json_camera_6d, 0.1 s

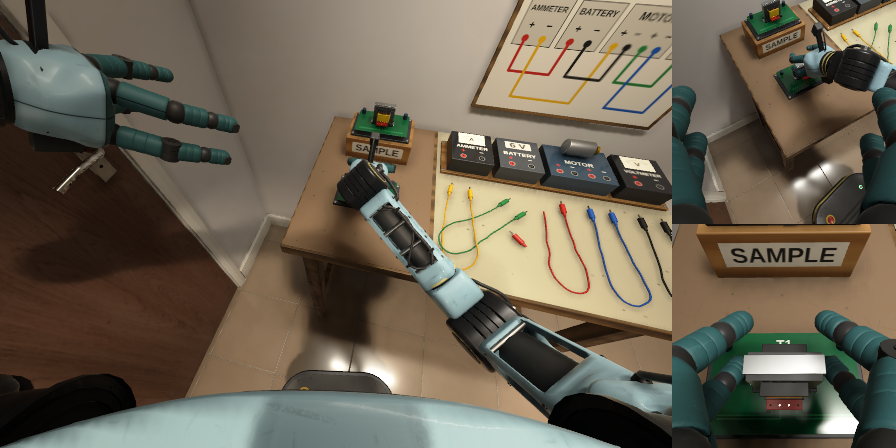R 88 -134 657, 19 -30 93, 97 20 -14, 40, tips 19 -28 131, 19 28 131, -19 35 132, -19 -34 132. L -169 -126 295, 54 -19 82, 73 59 -35, 112, tips 19 66 131, 19 -66 131, -19 -66 131, -19 66 131. Base. Camera 555, 0 -56 -83
{"right": {"position": [0.088, -0.134, 0.657], "rotation": [0.145, -0.932, -0.332, 0.970, 0.200, -0.136], "gripper": 0.040, "thumb": [0.019, -0.028, 0.131], "index": [0.019, 0.028, 0.131], "middle": [-0.019, 0.035, 0.132], "ring": [-0.019, -0.034, 0.132]}, "left": {"position": [-0.169, -0.126, 0.295], "rotation": [0.414, -0.786, -0.459, 0.731, 0.588, -0.346], "gripper": 0.112, "thumb": [0.019, 0.066, 0.131], "index": [0.019, -0.066, 0.131], "middle": [-0.019, -0.066, 0.131], "ring": [-0.019, 0.066, 0.131]}, "base": [0.000, 0.000, 0.000]}

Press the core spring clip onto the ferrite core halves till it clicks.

{"right": {"position": [0.088, -0.134, 0.657], "rotation": [0.144, -0.931, -0.335, 0.970, 0.199, -0.137], "gripper": 0.075, "thumb": [0.019, -0.050, 0.130], "index": [0.019, 0.049, 0.131], "middle": [-0.019, 0.010, 0.126], "ring": [-0.019, -0.009, 0.126]}, "left": {"position": [-0.169, -0.125, 0.295], "rotation": [0.415, -0.785, -0.460, 0.731, 0.589, -0.345], "gripper": 0.112, "thumb": [0.019, 0.066, 0.131], "index": [0.019, -0.066, 0.131], "middle": [-0.019, -0.066, 0.131], "ring": [-0.019, 0.066, 0.131]}, "base": [0.000, 0.000, 0.000]}
